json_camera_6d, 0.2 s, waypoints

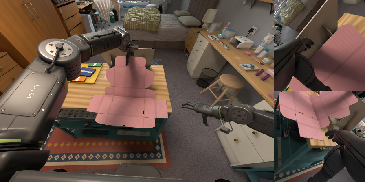R 310 139 548, -8 59 80, -70 -60 38, 81, tips 13 -31 89, 18 110 90, 3 111 90, -10 111 88, -26 105 69. L -48 -204 670, -2 70 71, -22 69 -69, 81, tips 13 31 89, 18 -110 90, 4 -111 91, -11 -111 88, -26 -105 70. Base. Camera 1400, 0 -65 -76
{"right": {"position": [0.310, 0.139, 0.548], "rotation": [-0.706, 0.536, -0.463, -0.704, -0.601, 0.378], "gripper": 0.081, "thumb": [0.013, -0.031, 0.089], "index": [0.018, 0.110, 0.090], "middle": [0.003, 0.111, 0.090], "ring": [-0.010, 0.111, 0.088], "little": [-0.026, 0.105, 0.069]}, "left": {"position": [-0.048, -0.204, 0.670], "rotation": [0.976, 0.167, -0.139, -0.217, 0.692, -0.689], "gripper": 0.081, "thumb": [0.013, 0.031, 0.089], "index": [0.018, -0.110, 0.090], "middle": [0.004, -0.111, 0.091], "ring": [-0.011, -0.111, 0.088], "little": [-0.026, -0.105, 0.070]}, "base": [0.000, 0.000, 0.000]}

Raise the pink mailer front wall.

{"right": {"position": [0.310, 0.145, 0.549], "rotation": [-0.718, 0.529, -0.452, -0.693, -0.606, 0.391], "gripper": 0.081, "thumb": [0.013, -0.032, 0.089], "index": [0.018, 0.111, 0.090], "middle": [0.003, 0.110, 0.090], "ring": [-0.011, 0.111, 0.088], "little": [-0.026, 0.105, 0.069]}, "left": {"position": [-0.048, -0.209, 0.666], "rotation": [0.976, 0.167, -0.139, -0.217, 0.692, -0.689], "gripper": 0.081, "thumb": [0.013, 0.031, 0.089], "index": [0.018, -0.110, 0.089], "middle": [0.004, -0.111, 0.091], "ring": [-0.010, -0.111, 0.088], "little": [-0.025, -0.105, 0.070]}, "base": [0.000, 0.000, 0.000]}
